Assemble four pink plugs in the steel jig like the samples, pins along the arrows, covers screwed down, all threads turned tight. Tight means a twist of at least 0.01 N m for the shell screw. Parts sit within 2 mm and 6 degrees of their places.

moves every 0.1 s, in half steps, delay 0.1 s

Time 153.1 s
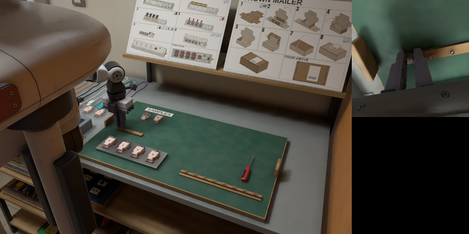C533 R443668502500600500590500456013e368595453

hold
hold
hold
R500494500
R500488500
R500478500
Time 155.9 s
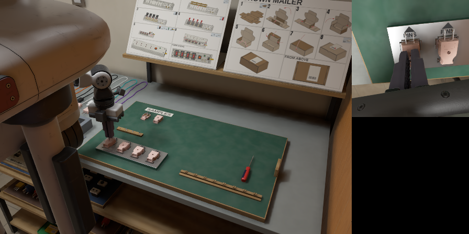C533 R438661475500600500595500468005e357587439

R500510500
hold
hold
hold
R500504500
R500506500500500500510
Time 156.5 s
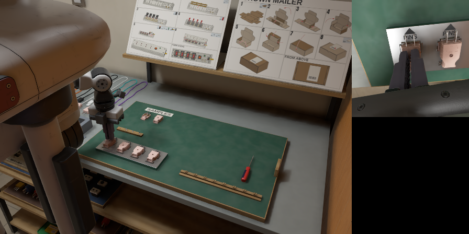C533 R438663475500600500595500468005e357588439

R500506500500500500508
hold
hold
hold
hold
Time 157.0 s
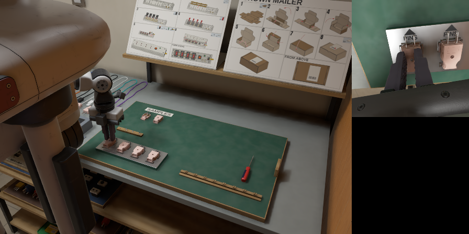C533 R438664475500600500595500468013e357589439

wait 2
R500490500
R500482500
R504482507
R509490518500502500500
R518496535500506500500
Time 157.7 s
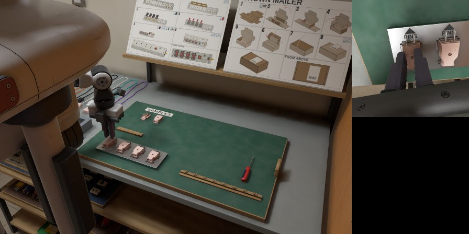C533 R439661476500600500595500468013e357587439

R527498551500508500500
R536500569500510500500
R541502580502512499500
R540508576502512499500
R533510564500512500500
